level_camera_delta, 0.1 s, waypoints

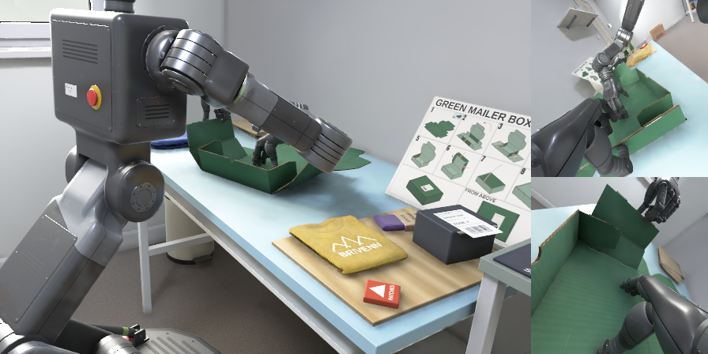R 19 480 1388, 0 100 4, -51 -3 86, 96, tips 17 -15 122, 22 107 124, 4 106 124, -13 107 122, -28 104 102. L -141 379 1512, 20 97 -16, -74 25 62, 28, tips 16 -17 107, 16 -76 107, 6 -44 74, -10 -41 66, -21 -39 60. Base. Camera 1253, 1 34 94, 100 -4 0

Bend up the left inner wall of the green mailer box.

R502519491495502499495t506507501i499498500m499481504r500501500l500499500 L544482463504500504499t500499500i500500501m500500499r500500500l500500500 B500500500
